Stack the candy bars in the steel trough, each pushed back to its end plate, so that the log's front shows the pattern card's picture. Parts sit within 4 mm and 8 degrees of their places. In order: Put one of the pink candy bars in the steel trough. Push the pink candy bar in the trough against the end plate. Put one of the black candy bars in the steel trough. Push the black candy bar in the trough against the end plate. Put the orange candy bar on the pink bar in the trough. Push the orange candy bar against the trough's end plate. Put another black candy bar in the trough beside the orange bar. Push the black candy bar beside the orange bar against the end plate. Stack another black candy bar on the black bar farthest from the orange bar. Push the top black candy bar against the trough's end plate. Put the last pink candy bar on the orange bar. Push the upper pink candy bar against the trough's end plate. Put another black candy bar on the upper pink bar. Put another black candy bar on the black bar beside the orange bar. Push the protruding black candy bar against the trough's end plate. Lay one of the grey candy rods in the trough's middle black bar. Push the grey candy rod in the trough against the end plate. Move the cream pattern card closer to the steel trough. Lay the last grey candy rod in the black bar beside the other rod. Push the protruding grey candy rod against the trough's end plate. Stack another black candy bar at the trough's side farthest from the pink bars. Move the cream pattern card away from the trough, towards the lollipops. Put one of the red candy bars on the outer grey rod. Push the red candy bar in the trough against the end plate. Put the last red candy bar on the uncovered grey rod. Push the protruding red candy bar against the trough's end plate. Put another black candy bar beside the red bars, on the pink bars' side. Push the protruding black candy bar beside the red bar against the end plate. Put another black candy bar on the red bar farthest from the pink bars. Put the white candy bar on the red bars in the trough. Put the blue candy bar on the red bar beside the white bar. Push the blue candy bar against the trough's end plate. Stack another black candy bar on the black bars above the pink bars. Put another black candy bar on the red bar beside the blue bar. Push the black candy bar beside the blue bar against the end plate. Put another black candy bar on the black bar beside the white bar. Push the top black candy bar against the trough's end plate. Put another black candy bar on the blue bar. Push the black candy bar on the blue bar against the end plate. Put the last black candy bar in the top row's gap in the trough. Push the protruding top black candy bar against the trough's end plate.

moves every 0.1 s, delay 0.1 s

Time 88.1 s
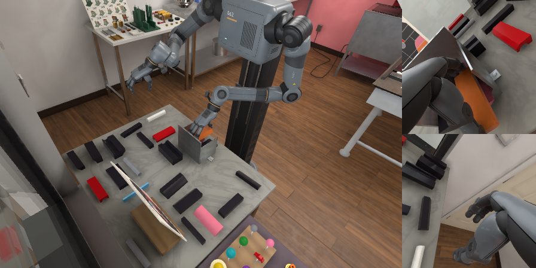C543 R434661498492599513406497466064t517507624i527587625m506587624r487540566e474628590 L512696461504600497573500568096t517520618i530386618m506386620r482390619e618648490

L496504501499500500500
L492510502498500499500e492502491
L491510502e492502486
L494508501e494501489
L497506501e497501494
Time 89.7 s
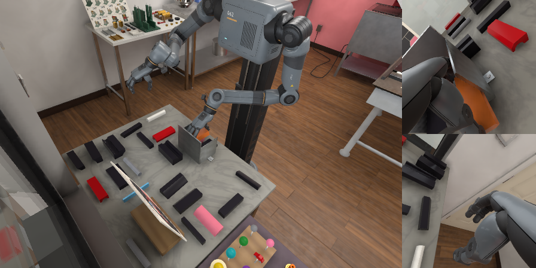C543 R434661499492599513406497466064t517507624i527587625m506587624r487540566e474628590 L508701462504600495573500569096t516523617i530383616m506384619r481387618e614648486

Lt500501500
Lt500502499m500495497r499493495
Lt500504499i500498500r499492495
hold
Lt500505497
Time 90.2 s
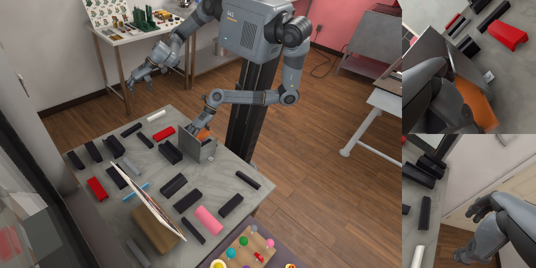C543 R434661499492599513406497466064t517507624i527587625m506587624r487540566e474628590 L508701462504600495573500569096t517522618i531380614m506379615r481380613e614648486

Lt500508496
L501498500498499503500
L501496500495499506500t500501499i500500499
L501494499491498509500
L500492498489498512500t500503498
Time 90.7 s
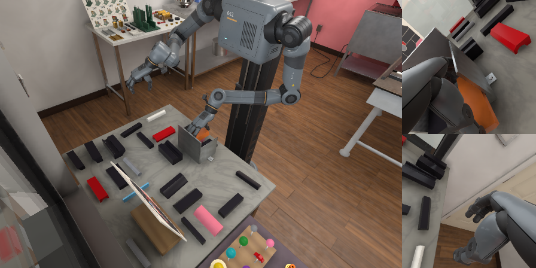C543 R434661499492599513406497466064t517507624i527587625m506587624r487540566e474628590 L508700461498599489572509569096t517527615i531380614m506378615r480378612e616648486

L499491498488499513500i500499500
L497491497488500513500
L496491496488500514500
L496490496487500514500e507497488
L496491496488500513500
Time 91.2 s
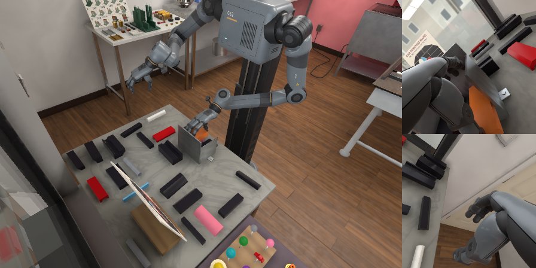C543 R434661499492599513406497466064t517507624i527587625m506587624r487540566e474628590 L506694459475591467564542565096t517529614i531379614m506378615r480378612e622646487

L495492495489500512500
L496494496491501510500
L497496497493501508500
L498497498496500505500
L498497498497500503500
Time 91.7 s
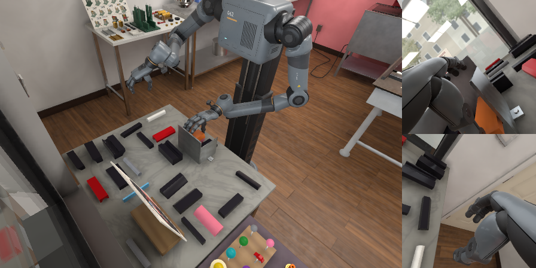C543 R434661499492599513406497466064t517507624i527587625m506587624r487540566e474627590 L504690456458577452554564555096t517529614i531379614m506378615r480378612e623646479

L499499499
L501500501
L505499504
L508496507
L508490507
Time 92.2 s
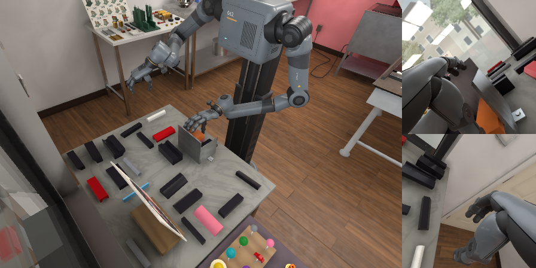C543 R434661499492599513406497466064t517507624i527587625m506587624r487540566e474627590 L505689457457576451553565554096t517529614i531379614m506378615r480378612e623645479

L505485505
L503489503
hold
hold
hold
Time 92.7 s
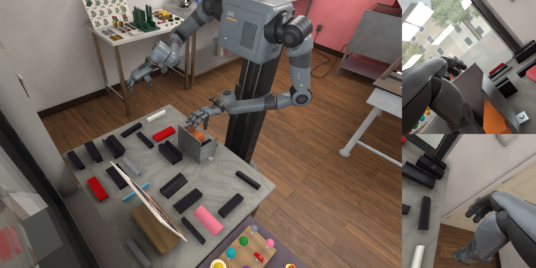C543 R434661499492599513406497466064t517507624i527587625m506587624r487540566e474627590 L507685459457576451553565554096t517529614i531379614m506378615r480378612e626644480

L507498494502497499500
L515494489504494497500
L521491485506493495500
L525490481507492494500
L529488476508490493500
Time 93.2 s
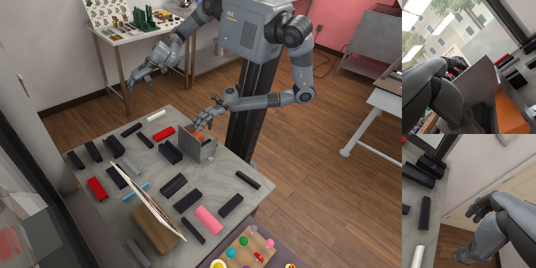C543 R434661499492599513406497466064t517507624i527587625m506587624r487540566e474627590 L514682454466581453552558563096t517529614i531379614m506378615r480378612e631643483

L531487472510489493500
L531491470511488493500
L531495469511488493500e507496506
L529501468511488494500e503498502
L525507467511488494500e498501500
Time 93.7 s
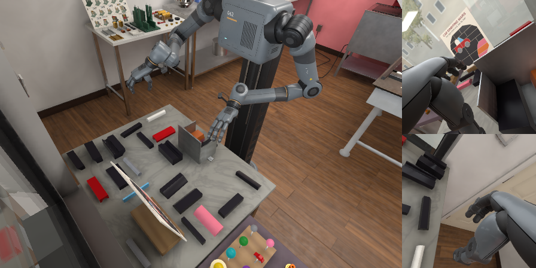C543 R434661499492599513406497466064t517507624i527587625m506587624r487540566e474628590 L532678438485593466543537583096t517529614i531379614m506378615r480378612e638639489

L522514468511488494500e492505498
L519520470511488495500e489507496
L516524472511488496500e486508494
L514524473512488496500e484508492
L512521477511488496500e483508492
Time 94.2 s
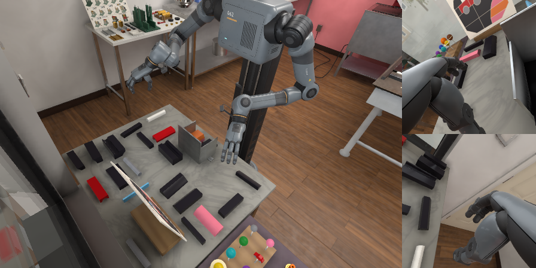C543 R434661499492599513406497466064t517507624i527587625m506587624r487540566e474628590 L544689422500599486525513596096t517529614i531379614m506378615r480378612e634641487

L510517481510489497500
L507510487508492498500
L506505491507494499500
L503502495504496500500
hold
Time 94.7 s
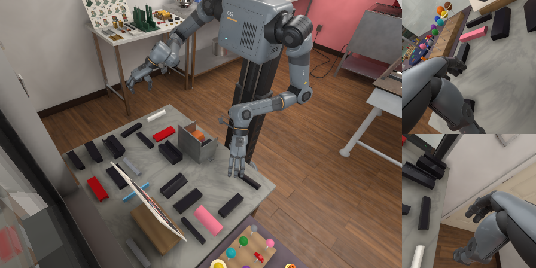C543 R434661499492599513406497466064t517507624i527587625m506587624r487540566e474627590 L548696415504600504509495600096t517529614i531379614m506378615r480378612e626644484

hold
B500500501
B501500508
B503500521
R500500499 L501500499 B505500536
B507500550
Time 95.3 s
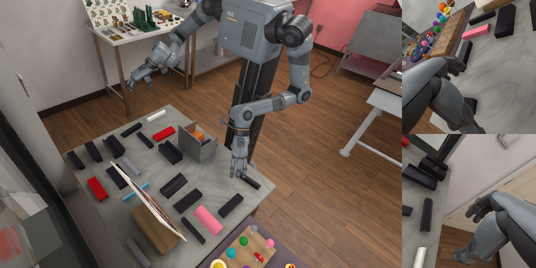C543 R435661495492599512407497463064t517507624i527587625m506587624r487540566e472627587 L551695414504600504505496600096t517529614i531379614m506378615r480378612e627645485

R501500497 B509500560
L501500499 B510501567
L501500500 B510501571
B510501572
B510501570
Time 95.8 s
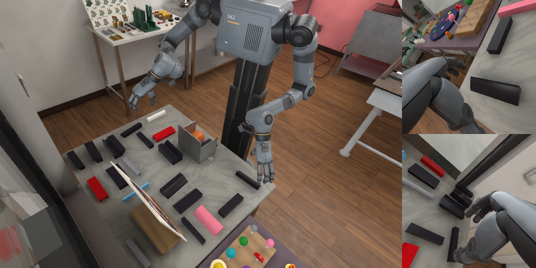C543 R445661460490599510418497443064t517507624i527587625m506587624r487540566e461628559 L577696408503600505483495598096t517529614i531379614m506378615r480378612e635645495

B509501565
B508501557
B507501545
B505500532
B503500518
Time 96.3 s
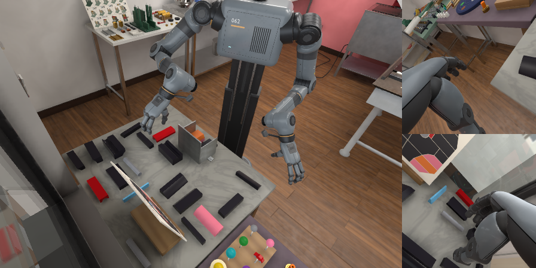C543 R464661429487599508433497426064t517507624i527587625m506587624r487540566e456628529 L604696409502600506460495592096t517529614i531379614m506378615r480378612e640645507

R499500502 L499499501
R498500502 L498499500
hold
hold
hold
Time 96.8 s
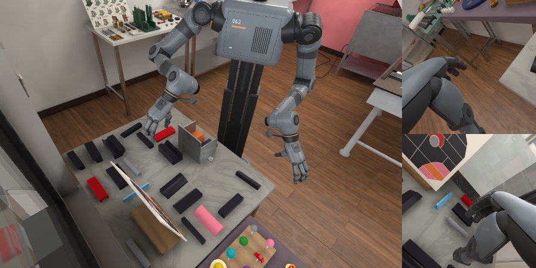C543 R466661426487599507436497423064t517507624i527587625m506587624r487540566e456627525 L607695410502600506457496590096t517529614i531379614m506378615r480378612e640645508

hold
R488504501t500504500i500496500m500496500
R475509503500501499500t500508500
R466513504500502498500t500502500i500498500m500498500
R460516504500502498500t500506500i500497500m500497500
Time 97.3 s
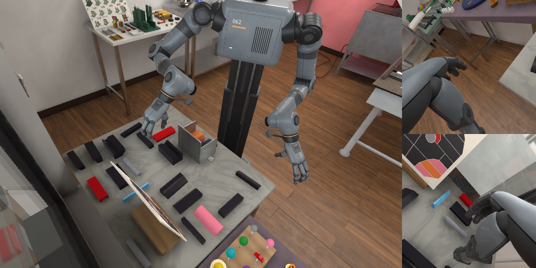C543 R461663426488599507435498424058t517510624i527584625m506584624r487540566e455626527 L607696410502600506457495590096t517529614i531379614m506378615r480378612e640645508

R454519504500503498500t500499500i500499500m500499500
R451521504500503497500e493491511
R450522504499503497500i500501500e493491508
R449522504499503498500
R448522505500503498500
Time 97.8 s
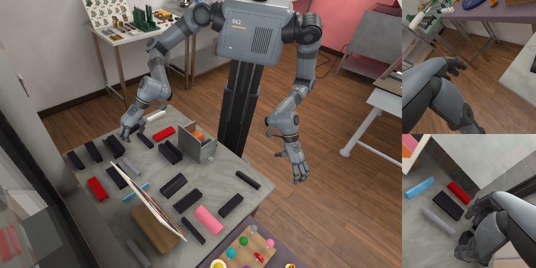C543 R436674428493599508432501427054t517511624i527582625m506583624r487540566e451622533 L607696410502600506457495590096t517529614i531379614m506378615r480378612e640645508

R449521506500503498500
R449519507499503498500
R449519507499503497500
R448518509499503497500
R448517510499504498500
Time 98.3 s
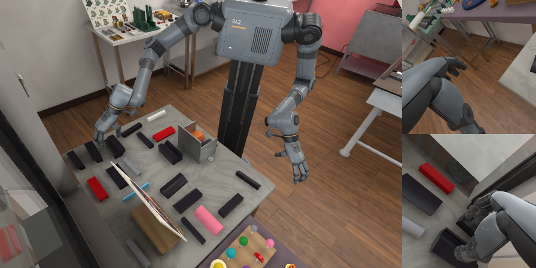C543 R408685432499600508428505431055t517511624i527583625m506583624r487540566e450620530 L607695410502600506457496590096t517529614i531379614m506378615r480378612e640645508

R452516511499504497500e496494482
R459514511499504497500
R467511512499504497500
R476509512500504497500
R488504507
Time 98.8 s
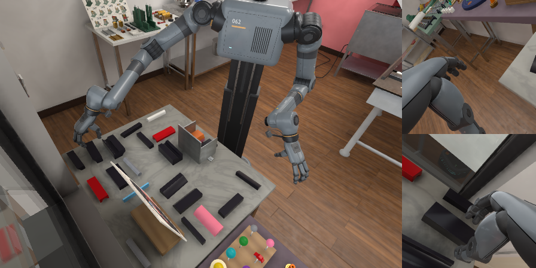C543 R383694438507600507423509436055t517511624i527583625m506583624r487540566e448618521 L607696410502600506457496590096t517529614i531379614m506378615r480378612e640645508

R497501503500501500500
hold
hold
R499509500
R498519500500499500500
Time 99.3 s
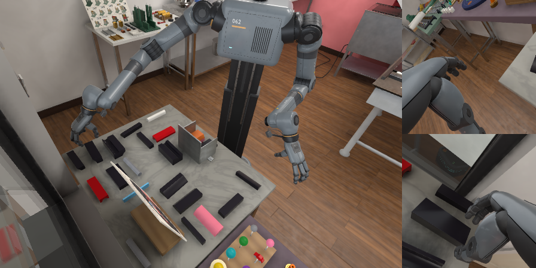C543 R380695440508599506422510438055t517511624i527583625m506583624r487540566e448618520 L607696410502600506457496590096t517529614i531379614m506378615r480378612e640645508

R499522499
R499520500t500503500i500497500m500498500
R500516500t500505500i500495500m500495500
R501511500
R500505500t500504500i500495500m500495500
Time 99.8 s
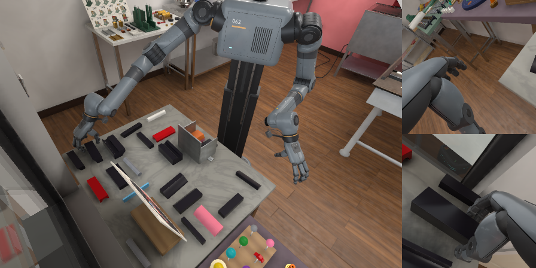C543 R379705440508599507423511438051t517513624i527581625m506581624r487540566e452620512 L607696410502600506457496590096t517529614i531379614m506378615r480378612e640645508

R500502501t500504500i500495500m500495500
Ri500495500m500495500
R500500500t500504500i500495500m500496500
Rt500504500i500495500m500496500
Rt500504500i500495500m500496500
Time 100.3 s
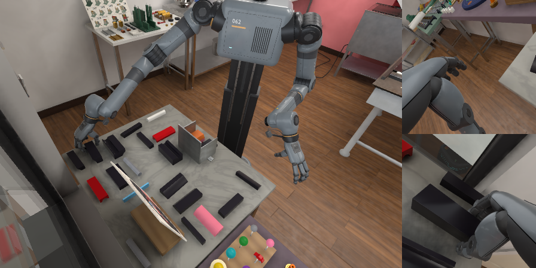C543 R379707440508599506423510438038t517519624i526573625m506573624r487540566e452621511 L607696410502600506457496590096t517529614i531379614m506378615r480378612e640645508

Rt500504500i500495500m500496500
Rt499504500i500495500m500496500
Rt499505500i500495500m500496500
Rt500502500i500497500m500496500
Rt500499500i500500499m500495500
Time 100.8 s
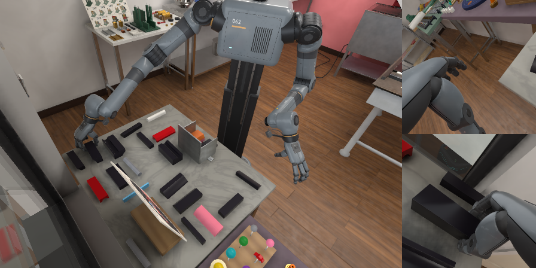C543 R379707440508599506423510438027t517524624i525567625m506567624r487540566e452621511 L607696410502600506457496590096t517529614i531379614m506378615r480378612e640645508

Rt501512497i500494498m500496498r500500499
Rt502524493i499489497m500492496r500500497
Rt503533489i499485496m500489495
Rt503530490m500488495r500500497
Rt504530490i499485495m500487495r500500497
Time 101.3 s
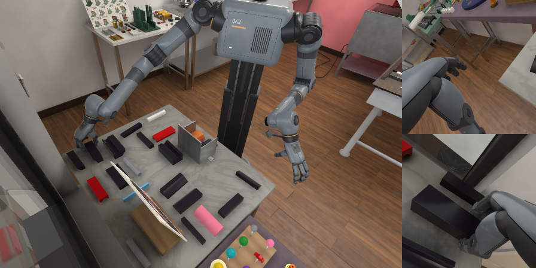C543 R379707440508599506423510438023t516526623i525565624m506566624r487540564e452621511 L607696410502600506457496590096t517529614i531379614m506378615r480378612e640645508

hold
Rr500500497
hold
R500498500r500501497
R500491500
R500482500
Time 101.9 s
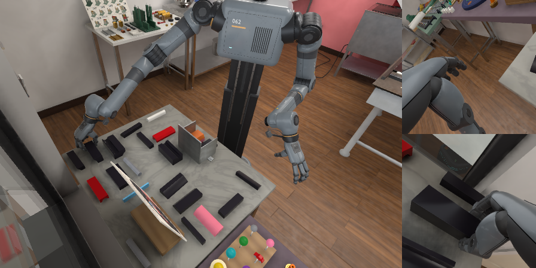C543 R379707440508599506423510438023t516526623i525565624m506566624r487540559e452621511 L607696410502600506457496590096t517529614i531379614m506378615r480378612e640645508

R500474500500499500500r500501498
R501470500500496500500
R504476500500490500500
R506486499500484500500
R507492498500481500500
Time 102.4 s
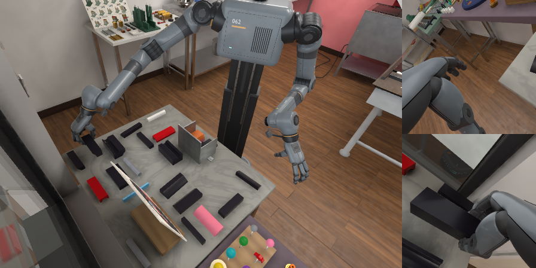C543 R380695440507599507427510432023t516526623i525565624m506566624r487542556e448617520 L607695410502600506457496590096t517529614i531379614m506378615r480378612e640645508

R509492498500481499500
R512492498499481499500
R513490499499481500500
R515490499500481500500e494490508
R517490499500481500500
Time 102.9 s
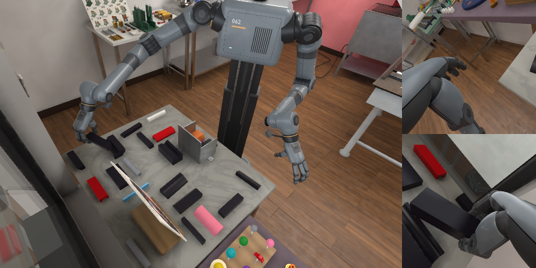C543 R385691439504599509457510410023t516526624i525565624m506566624r487542556e445613524 L607696410502600506457495590096t517529614i531379614m506378615r480378612e640645508

R519491499500481499500t506530489r500501500
R519491499500482499500
R520490499500482500500
R523491500500481500500
R524490500500481499500
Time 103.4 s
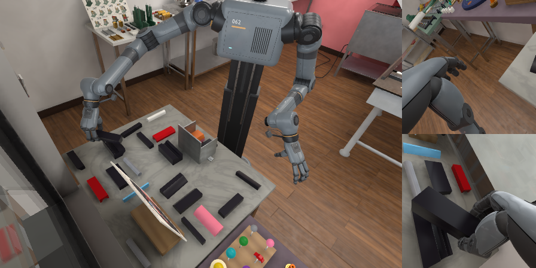C543 R395686439500599510491510401023t517526623i525566625m506566624r486543556e443609528 L607696410502600506457495590096t517529614i531379614m506378615r480378612e640645508

R524490500500481499500
R525491500500481499500
R526491501500481499500t503529490i499483495
R527490501500481500500
R528490501500481500500
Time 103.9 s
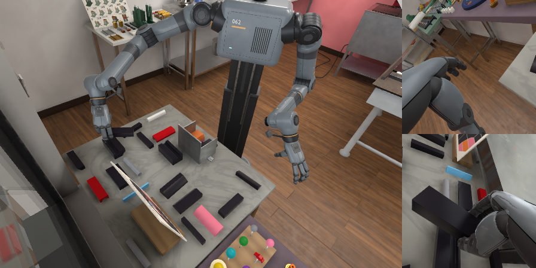C543 R409681439496599510528510405023t518526623i525566625m506566624r486543556e442607531 L607696410502600506457495590096t517529614i531379614m506378615r480378612e640645508

R529491501500481499500
R529491501500481499500
R529491502501482500500
R530491502501482500500
R530491503500481499500e498495499
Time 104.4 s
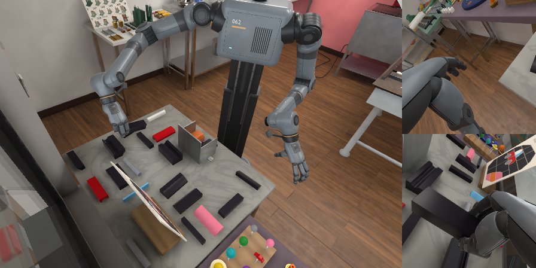C543 R425676439493599508560511421023t517526623i525566625m506566624r486543556e441606533 L607696410502600506457496590096t517529614i531379614m506378615r480378612e640645508

R530491503500481499500e498495498
R531492503500481499500e499498497
R531493503500481500500e499499496
R531492503501482500500
R532492504501481500500
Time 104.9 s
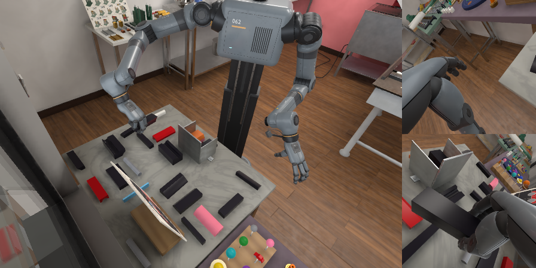C543 R441672441491599504585510448023t517526623i525566625m506566624r486543556e441604532 L607696410502600506457496590096t517529614i531379614m506378615r480378612e640645508

R531493504500481499500
R531493504500481499500
R531494505501482500500
R529495505501483500500
R517496502500489500500
